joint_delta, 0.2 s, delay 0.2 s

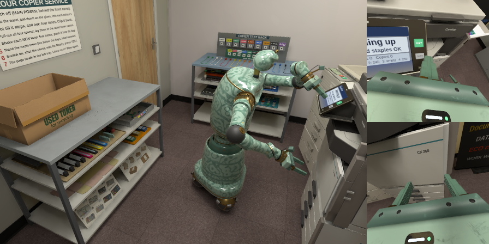R joints 38 89 -62 129 -22 -43 -58, 521 -362 759, 91 13 -40, 15 -99 0, 80. L joints 115 -11 -56 91 89 -133 -70, 551 -141 1115, 77 -28 -57, -35 -94 0, 0. Torso joints 153. Base. Camera 299 -1523 1629, -35 79 -50, 92 40 0

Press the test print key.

R483542486507440528554500 L501500500500501499501501 B500500500
